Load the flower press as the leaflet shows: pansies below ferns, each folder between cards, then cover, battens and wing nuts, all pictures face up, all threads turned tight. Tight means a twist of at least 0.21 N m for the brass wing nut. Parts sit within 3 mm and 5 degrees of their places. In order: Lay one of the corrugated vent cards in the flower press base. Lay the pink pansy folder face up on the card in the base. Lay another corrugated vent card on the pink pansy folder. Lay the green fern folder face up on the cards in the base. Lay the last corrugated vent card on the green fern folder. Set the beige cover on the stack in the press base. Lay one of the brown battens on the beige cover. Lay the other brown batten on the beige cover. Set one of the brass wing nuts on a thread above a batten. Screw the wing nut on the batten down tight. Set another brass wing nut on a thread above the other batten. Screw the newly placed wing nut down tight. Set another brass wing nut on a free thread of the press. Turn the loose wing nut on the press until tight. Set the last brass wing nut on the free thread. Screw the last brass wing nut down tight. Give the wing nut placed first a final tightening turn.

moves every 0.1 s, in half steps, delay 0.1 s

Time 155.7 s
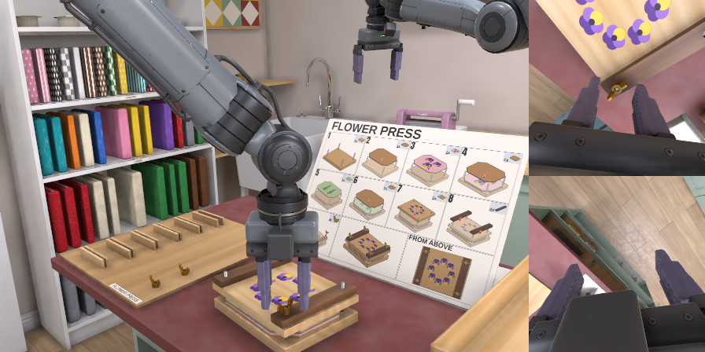C515 R573523574499599516597497525094e616493489 L505587403500600500600500509042e449468373

L500500500500390500500
L500500500500390500500
L500500500500390500500
L500500500500392500500
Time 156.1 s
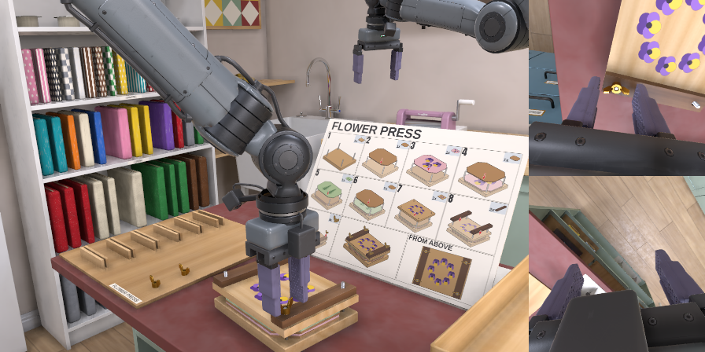C515 R573523574499599516597497525094e616493489 L505587403500600500568500574042e450468372

L500500500500392500500
L500500500502392500500
L500500500502392500500
L500500500500390498500
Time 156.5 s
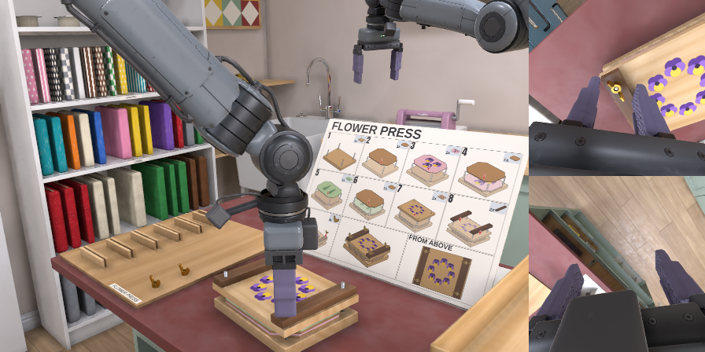C515 R573523574499599516597497525094e616493489 L505587403499600501491499600042e451468369

L500500500500390498500
L500500500500392500500
L500500500500392500500
L500500500500390500500
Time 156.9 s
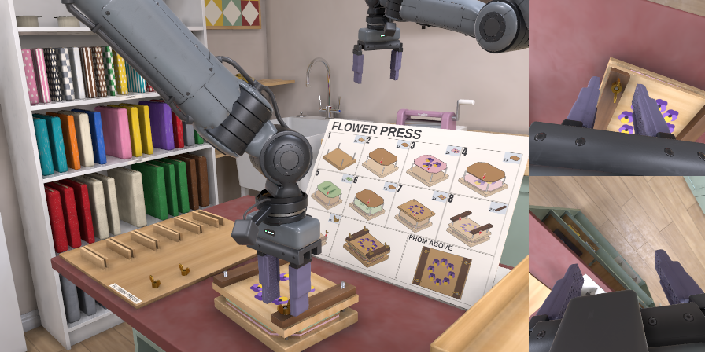C515 R573523574499599516597497525094e616493489 L505587403500600501420499560042e453468367

L500500500500390500500
L502500500500392498500
L500500500500392498500
L500500500500390500500e510504484
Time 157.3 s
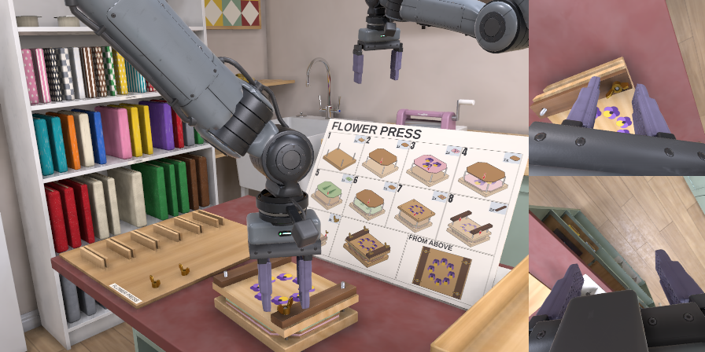C515 R573523574499599516597497525094e616493489 L505587403500600500402500480042e455469363

L500500500500390500500
L500500500500392500500
L500500498500392500500
L500500500500392500466
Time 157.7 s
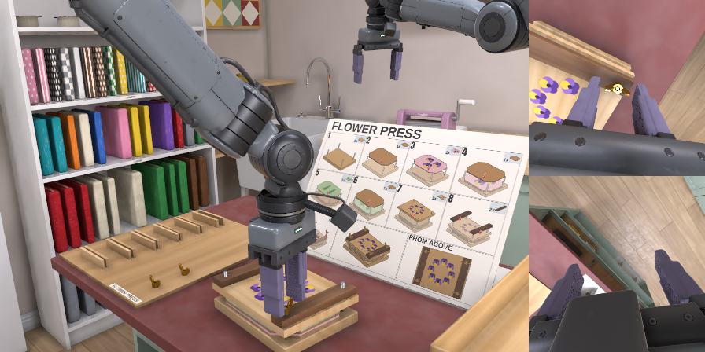C515 R573523574499599516597497525094e616493489 L505587403500600500449500414042e458470358

L500500500500392500500
L500500500500398500500
L500500500500436500500
hold
